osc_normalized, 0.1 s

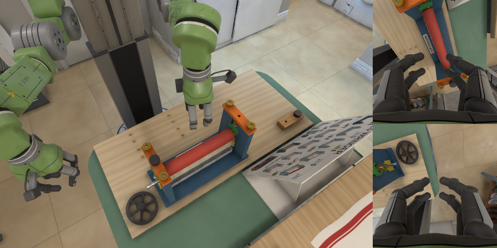R 517 -357 263, 0 1 -100, -19 -98 -1, 19, tips 18 -17 146, 18 17 147, -18 17 146, -18 -17 147. L 553 17 304, 3 0 -100, 92 -38 3, 43, tips 18 29 146, 18 -29 147, -18 -29 146, -18 29 146. Base. Camera 851 -181 800, -48 26 -83, 51 86 -3

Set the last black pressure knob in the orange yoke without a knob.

[0.000, 0.000, 0.000, 0.000, 0.000, 0.000, 0.70, 0.000, 0.000, 0.000, 0.000, 0.000, 0.000, 0.000, 0.000, 0.000, 0.000, 0.000, 0.000, -0.007, 0.152, -0.033, 0.000, 0.000, 0.000, 0.32, 0.000, 0.000, 0.000, 0.000, 0.000, 0.000, 0.000, 0.000, 0.000, 0.000, 0.000, 0.000, 0.000, 0.000, 0.000]
